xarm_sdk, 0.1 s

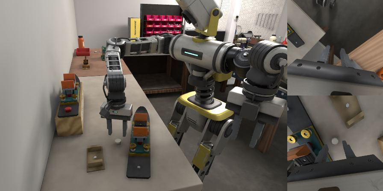R 482 -6 55, 0 0 -100, 72 -69 0, 46. L 334 388 216, -1 0 -100, -21 98 0, 34. Base. Camera 786 555 514, -55 -72 -42, -81 59 3
right.set_servo_cartesian([482.4, -6.2, 55.4, 179.9, 0.3, 46.3])
right.set_gripper_position(359)
left.set_servo_cartesian([334.3, 388.0, 215.8, -180.0, -0.5, -167.8])
left.set_gripper_position(264)
base.move(0.0, 0.0, 0.0)

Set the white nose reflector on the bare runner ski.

right.set_servo_cartesian([482.3, -6.2, 41.4, 179.8, 0.1, 46.2])
left.set_servo_cartesian([334.1, 388.1, 215.8, -180.0, -0.5, -167.8])
